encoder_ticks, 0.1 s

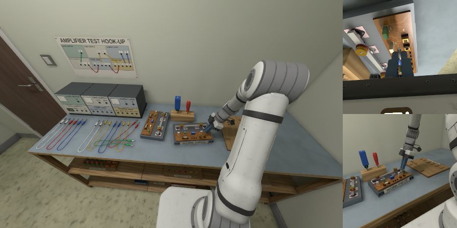R joints 16 29 114 32 49 48, 518 -38 104, -1 42 -91, -100 -3 -1, 5. Torso joints 531. Base. Camera 6 157 717, 73 6 -68, 9 -100 0
2231,2380,3350,2415,2605,2594,5,531,0,0,2048

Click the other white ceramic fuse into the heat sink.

2210,2395,3367,2403,2598,2541,0,531,0,0,2048
